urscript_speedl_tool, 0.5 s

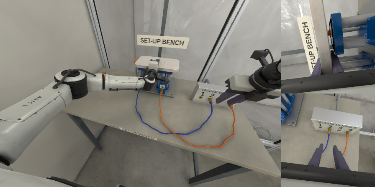R 384 312 298, 14 91 39, 96 -2 -29, 36. L 115 268 622, 31 1 95, 0 100 -1, 20. Camera 1271, 0 66 75, 100 0 0

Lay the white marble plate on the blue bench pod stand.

speedl(in_tool([0.000, 0.000, 0.000, 0.00, 0.00, 0.00]), a=5) # right
rq_move(183) # right
speedl(in_tool([-0.031, 0.032, 0.026, -0.01, 0.00, 0.01]), a=5) # left
rq_move(255) # left
